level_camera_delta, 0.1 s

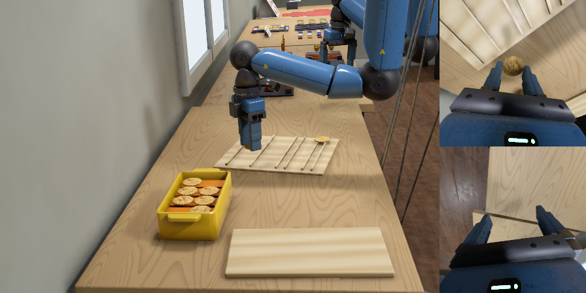R 367 408 1894, -7 99 10, -94 -4 -33, 94. L 44 478 1360, 1 100 0, 42 0 -91, 43. Base. Camera 568, -2 33 94, 100 7 0

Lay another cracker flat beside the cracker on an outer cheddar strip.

R500500500 L469500456500496501499
